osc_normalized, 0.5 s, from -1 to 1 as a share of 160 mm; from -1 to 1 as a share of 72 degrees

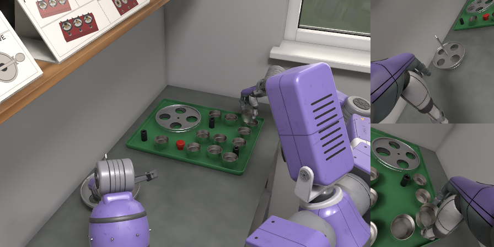R 608 -392 104, 0 -1 -100, 96 -26 1, 32, tips 15 14 125, 15 77 125, 6 45 63, -10 42 56. L 471 352 226, 0 0 -100, -97 26 0, 66, tips 15 9 124, 15 -101 125, 6 -44 74, -10 -40 66. Base. Camera -143 713 952, 58 -58 -57, -71 -70 0

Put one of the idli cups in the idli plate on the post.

[0.000, 0.000, 0.000, 0.000, 0.000, 0.000, 0.65, 0.000, 0.000, 0.000, 0.000, 0.000, 0.000, 0.000, 0.000, 0.000, 0.000, 0.000, 0.000, 0.049, -0.066, 0.001, 0.000, 0.000, -0.020, -0.37, 0.000, 0.000, 0.000, 0.000, 0.000, 0.000, 0.000, 0.000, 0.000, 0.000, 0.000, 0.000, 0.000, 0.000, 0.017]
